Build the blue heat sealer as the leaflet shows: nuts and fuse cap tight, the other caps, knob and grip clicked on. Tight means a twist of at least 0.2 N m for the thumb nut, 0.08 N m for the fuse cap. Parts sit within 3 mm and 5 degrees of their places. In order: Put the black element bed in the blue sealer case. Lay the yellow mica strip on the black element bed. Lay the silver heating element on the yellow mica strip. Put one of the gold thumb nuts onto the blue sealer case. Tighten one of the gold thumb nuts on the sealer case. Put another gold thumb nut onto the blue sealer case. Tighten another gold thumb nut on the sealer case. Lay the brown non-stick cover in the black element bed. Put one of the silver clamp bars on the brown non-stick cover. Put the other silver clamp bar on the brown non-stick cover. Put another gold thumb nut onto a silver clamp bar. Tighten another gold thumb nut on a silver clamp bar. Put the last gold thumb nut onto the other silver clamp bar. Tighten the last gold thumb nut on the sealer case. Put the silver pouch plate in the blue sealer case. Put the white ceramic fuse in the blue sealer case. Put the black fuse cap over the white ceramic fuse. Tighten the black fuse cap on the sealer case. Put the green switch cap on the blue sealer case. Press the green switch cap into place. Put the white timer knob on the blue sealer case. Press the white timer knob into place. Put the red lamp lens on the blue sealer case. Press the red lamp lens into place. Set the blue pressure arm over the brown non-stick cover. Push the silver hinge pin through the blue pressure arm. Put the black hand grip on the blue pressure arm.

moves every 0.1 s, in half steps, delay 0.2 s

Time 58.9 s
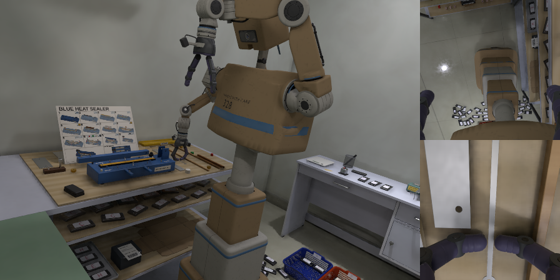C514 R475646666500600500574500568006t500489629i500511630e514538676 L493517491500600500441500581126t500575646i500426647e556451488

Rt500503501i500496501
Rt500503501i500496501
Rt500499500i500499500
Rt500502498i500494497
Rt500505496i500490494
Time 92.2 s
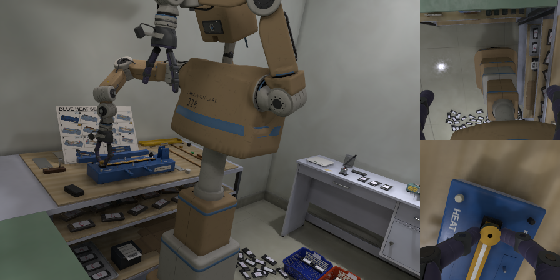C514 R394623567499600496414501551018t500483646i500517646e402519611 L465517459500600500431500573126t500575646i500426647e529450464

Re504512505
Re509524509
hold
Re506514508
Re507520506
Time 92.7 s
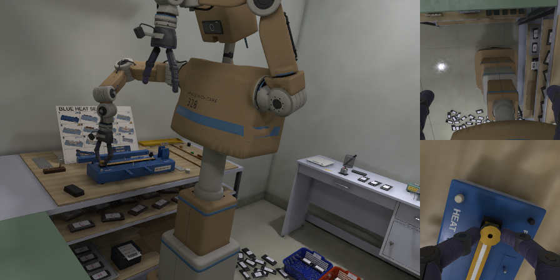C514 R394623567499600496414501551018t500483646i500517646e403522612 L465517459500600500431500573126t500575646i500426647e529450464

hold
R502496499500508500500e506518504
R504496498502546499500e502516499
R504498500503590497500
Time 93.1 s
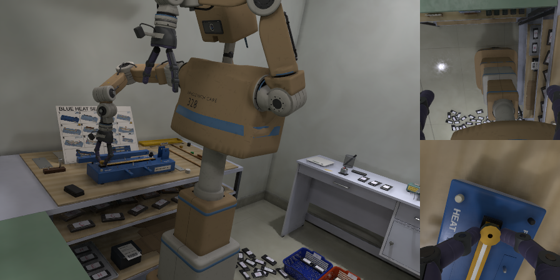C514 R394623567499600496414501552018t500483646i500517646e404525614 L465517459500600500431500573126t500575646i500426647e529450464

R504498498503612497500
R504498500503616497500
R503498501502614499500
R503498501502614499500
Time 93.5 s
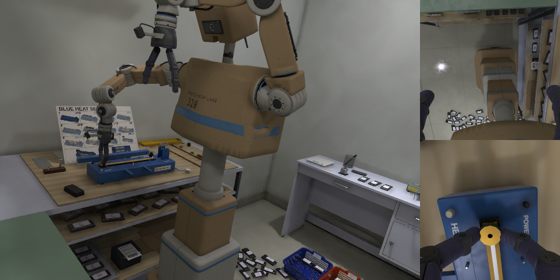C514 R394623567499600499463501593018t500483646i500517646e404527613 L465517459500600500431500573126t500575646i500426647e529450464

R503498501500616500500
R503498503500616500500
R503498503500614500500
R503498503500614500500
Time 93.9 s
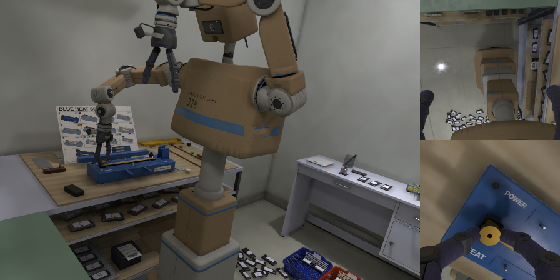C514 R394623566500600500545501590018t500482646i500517646e404528613 L465517459500600500431500573126t500575646i500426647e529450464

R503498503500614500500
R503498503500616500500
R503498503500616500500
R505498502502616499500
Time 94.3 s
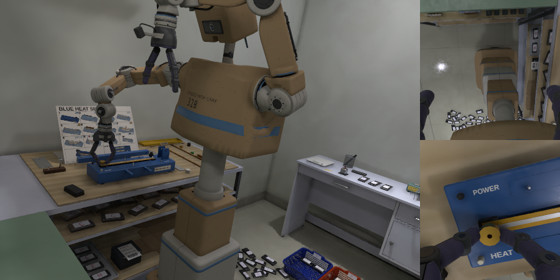C514 R394623566500600499596501527018t500482646i500517646e404529613 L465517459500600500431500573126t500575646i500426647e529450464

R505498502501614497500e496496495
R506498504500614500500
R506498504500614500500
R506498504500616500500
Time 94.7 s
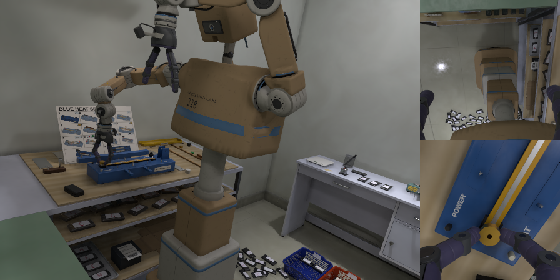C514 R394623566500600500584500445018t500482646i500517646e404528613 L465517459500600500431500573126t500575646i500426647e529450464

R506498504499612498500
R505498502499612498500
R505498502502614499500
R507498501502616499500
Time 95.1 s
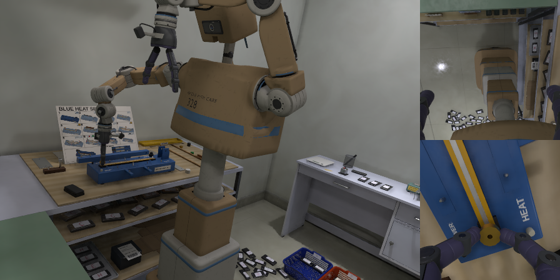C514 R394624567500600499515499401018t500483646i500517646e404529613 L465517459500600500431500573126t500575646i500426647e529450464

R507498501500616500500
R507498501500614500500
R507498501500614500500
R506498499499608498500
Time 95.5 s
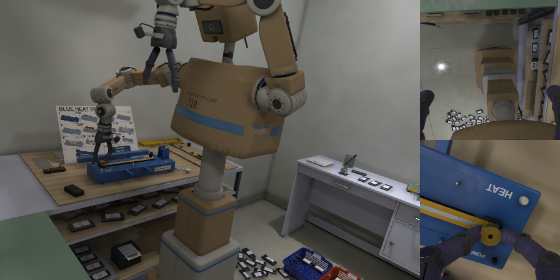C514 R394624567499600500435500424018t500483646i500517646e404530613 L465517459500600500431500573126t500575646i500426647e529450464

R504498500499578498500
R504498500500546500500
R504498500501532502500
R504498500500528500500
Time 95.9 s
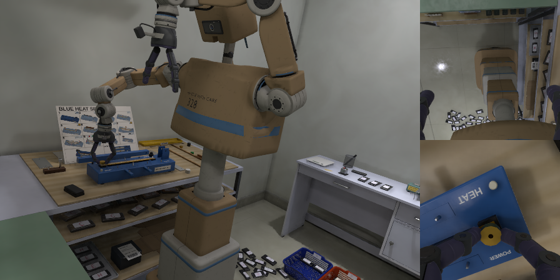C514 R394624567500600500402500480018t500483646i500517646e405530613 L465517459500600500431500573126t500575646i500426647e529450464

R504498500500526500500
R504498500500528500500
R504496498500528500500
R504498498500526500500e505516502
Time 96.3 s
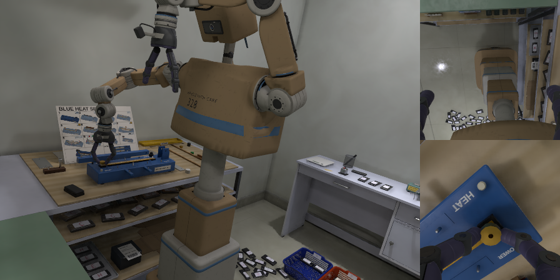C514 R394624567500600500400500501018t500483646i500517646e405530613 L465517459500600500431500573126t500575646i500426647e529450464

R504498500500518500500
hold
Re503508501
hold
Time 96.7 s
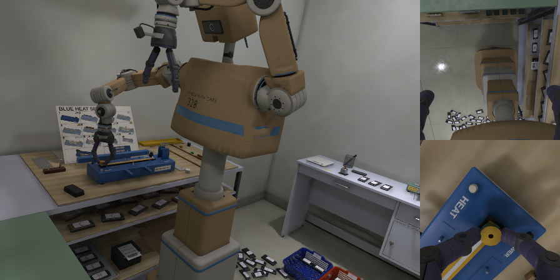C514 R394624567500600500401500517018t500483646i500518646e405532613 L465517459500600500431500573126t500575646i500426647e529450464

hold
R504496500500496500500t500510496i500483493
R504494498500486500500t500504499i500492498
R504494498500448500500t500499500i500501500
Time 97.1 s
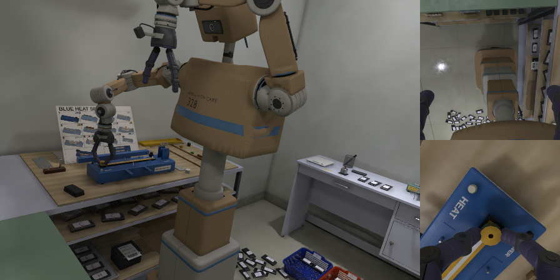C514 R394624567500600500401500517018t500483646i500518646e406533614 L465517459500600500431500573126t500575646i500426647e529450464

R504492498500408500500t500497500i500502500
R502494499500390500500t500495500i500504500
R502496499500386500500
R504496500500384500500
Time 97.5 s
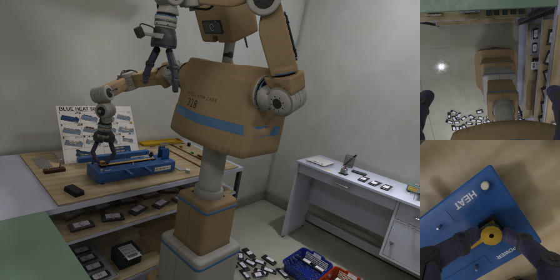C514 R394623567500600500404500471024t500481646i500521647e406533613 L465517459500600500431500573126t500575646i500426647e529450464

R504496500500386500500t500498500
R503496501500384500500
R503498501500384500500
R503498501500386500500
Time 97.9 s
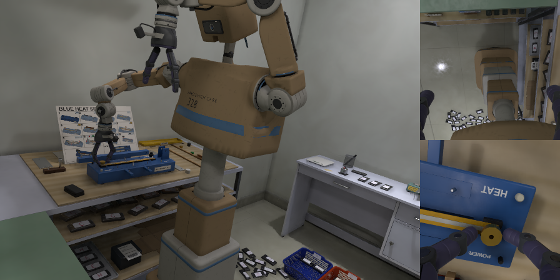C514 R394623567500600500460500408029t500477646i500523647e405532613 L465517459500600500431500573126t500575646i500426647e529450464

R503496501500384500500
R503496501498386501500i500501500
R503496501498384501500
R504496500501384502500
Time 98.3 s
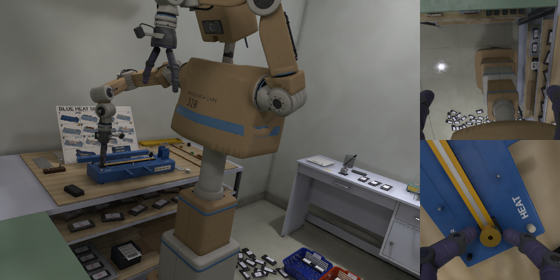C514 R394623567500600500542500409030t500476646i500523647e406532614 L465517459500600500431500573126t500575646i500426647e529450464

R504496498501384502500
R504498498500384500500
R503498501500382500500
R503496501501384502500
